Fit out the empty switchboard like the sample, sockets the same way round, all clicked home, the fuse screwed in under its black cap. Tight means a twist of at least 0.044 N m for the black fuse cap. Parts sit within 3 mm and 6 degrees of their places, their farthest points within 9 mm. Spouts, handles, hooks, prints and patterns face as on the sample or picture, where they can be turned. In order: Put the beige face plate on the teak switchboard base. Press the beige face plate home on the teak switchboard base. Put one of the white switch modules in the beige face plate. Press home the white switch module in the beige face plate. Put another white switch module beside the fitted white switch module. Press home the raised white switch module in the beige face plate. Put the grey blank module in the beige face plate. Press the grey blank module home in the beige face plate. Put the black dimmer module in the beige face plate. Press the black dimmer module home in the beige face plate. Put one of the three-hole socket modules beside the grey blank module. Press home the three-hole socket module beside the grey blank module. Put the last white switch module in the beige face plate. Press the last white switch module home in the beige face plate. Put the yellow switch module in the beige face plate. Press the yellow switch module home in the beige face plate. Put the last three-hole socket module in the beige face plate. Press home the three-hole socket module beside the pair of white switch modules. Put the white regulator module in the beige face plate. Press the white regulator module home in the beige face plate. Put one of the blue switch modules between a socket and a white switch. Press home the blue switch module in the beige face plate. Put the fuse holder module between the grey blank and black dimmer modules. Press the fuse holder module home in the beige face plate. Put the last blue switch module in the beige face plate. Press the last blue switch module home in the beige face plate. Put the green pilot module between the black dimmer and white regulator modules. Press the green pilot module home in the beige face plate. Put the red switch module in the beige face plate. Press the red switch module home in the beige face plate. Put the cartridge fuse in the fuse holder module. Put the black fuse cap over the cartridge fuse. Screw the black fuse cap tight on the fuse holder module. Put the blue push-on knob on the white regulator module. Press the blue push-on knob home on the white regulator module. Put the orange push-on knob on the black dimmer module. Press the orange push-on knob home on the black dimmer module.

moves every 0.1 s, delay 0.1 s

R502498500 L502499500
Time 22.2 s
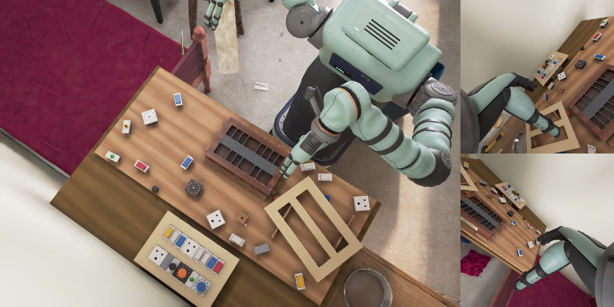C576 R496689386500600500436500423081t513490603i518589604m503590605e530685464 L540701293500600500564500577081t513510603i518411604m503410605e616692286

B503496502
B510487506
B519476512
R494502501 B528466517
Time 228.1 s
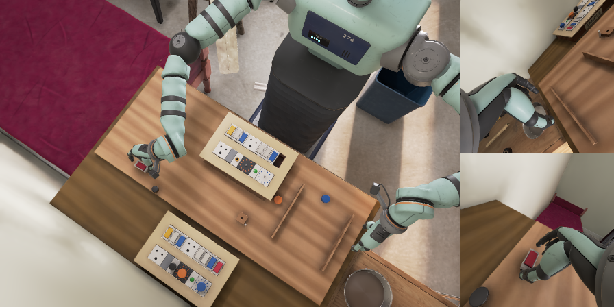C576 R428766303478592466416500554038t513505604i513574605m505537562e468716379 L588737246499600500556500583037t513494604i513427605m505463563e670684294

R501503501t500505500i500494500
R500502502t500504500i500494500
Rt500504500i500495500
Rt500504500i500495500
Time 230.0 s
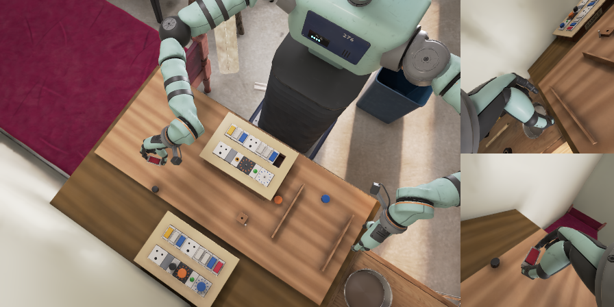C576 R445749303488591461404499527026t513512604i513564605m505537554e461711388 L588737246499600500556500583037t513494604i513427605m505463563e670684294

R553499503500480500500
R553500503500481500500e500502500
R553500502500481499500
R553499502501480499500
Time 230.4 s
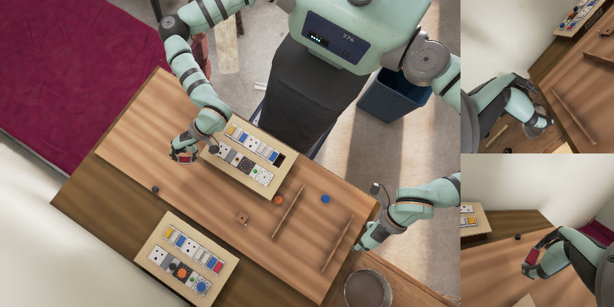C576 R468749304500591459400499498026t512512604i513564605m505538552e460712390 L588737246500600500556500583037t513494604i513427605m505463563e670684294

R553499502501480499500
R553499502500481499500
R553499502500481499500
R552499502500480499500
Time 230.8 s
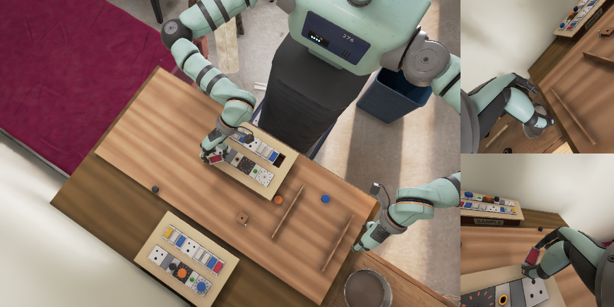C576 R491749304512591461405499469026t512512604i513564605m505538552e462714387 L588737246500600500556500583037t513494604i513427605m505463563e670684294

R552499502500481500500
R552499502500481500500
R550499502500481499500
R548498502500481499500
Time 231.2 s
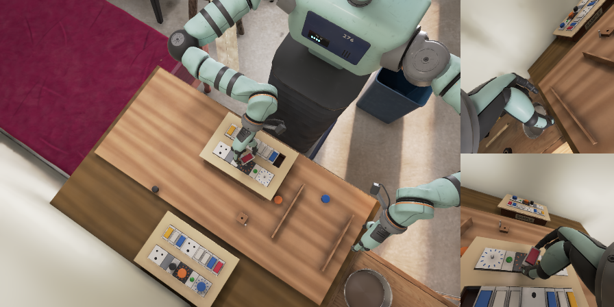C576 R515749304522592467418499443026t512512604i513564605m505538552e467717380 L588737246500600500556500583037t513494604i513427605m505463563e670684294

R542500502500481499500e511502488
R534503502500482500500
R524506502500486500500
R515509502500490499500
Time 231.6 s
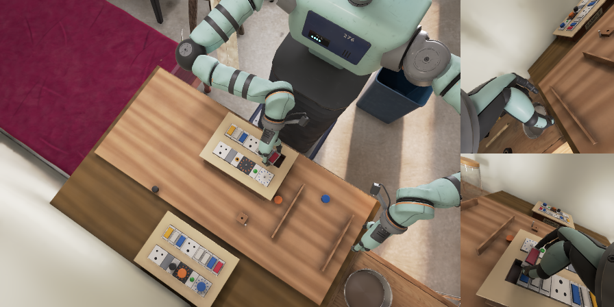C576 R534750305531592475437500422026t512512604i513564605m505538552e472719374 L588737246499600500556501583037t513494604i513427605m505463563e670684294

R507507501
R502504501500498499500
hold
hold
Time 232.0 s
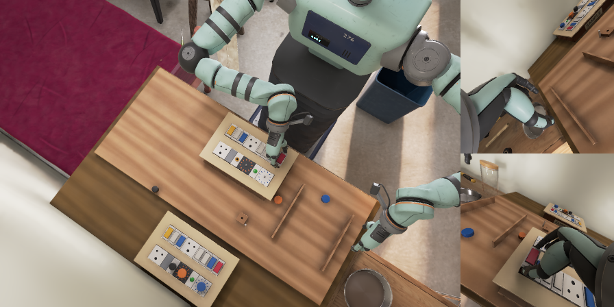C576 R539754305534591478445500417026t512512604i513564605m505538552e473721374 L588737246499600500556500583037t513494604i513427605m505463563e670684294

hold
hold
hold
R499499502
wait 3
